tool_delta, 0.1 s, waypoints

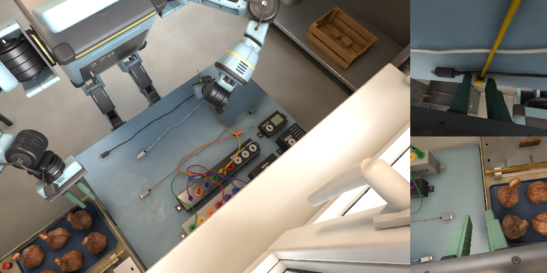R -306 794 141, 41 82 -40, -70 0 -72, 22. L 16 973 637, -21 70 68, -96 -1 -29, 22. Base. Camera 991, 2 92 39, 100 -3 0

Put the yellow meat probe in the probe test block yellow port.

L501500503 B500500500
